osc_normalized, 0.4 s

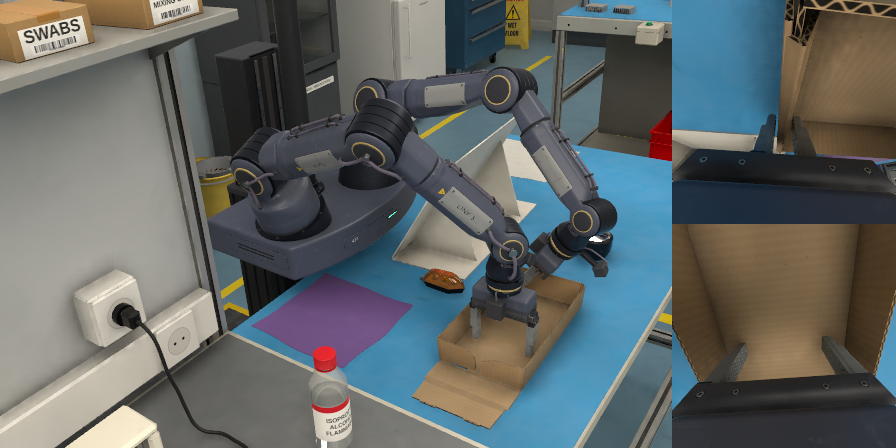R 534 -87 15, 0 0 -100, 100 4 0, 99. L 486 107 33, -59 -2 -81, 4 -100 0, 21. Base. Camera 1032 -1103 880, -59 66 -47, 77 63 -8

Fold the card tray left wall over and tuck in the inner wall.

[0.000, 0.000, 0.000, 0.000, 0.000, 0.000, -0.81, -0.036, 0.003, 0.014, -0.009, 0.147, 0.004, 0.68, 0.000, 0.000, 0.000]
